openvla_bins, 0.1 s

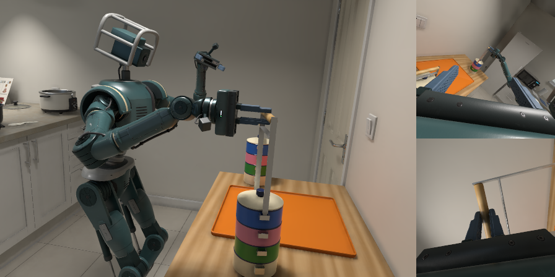R 141 -54 768, 97 11 -23, -5 97 24, 17. L 18 -351 1477, 24 36 -90, -87 -33 -36, 110. Base. Camera 544, 5 -97 -24

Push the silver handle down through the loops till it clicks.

128 130 129 128 128 128 0 128 128 128 128 128 128 255 128 128 128
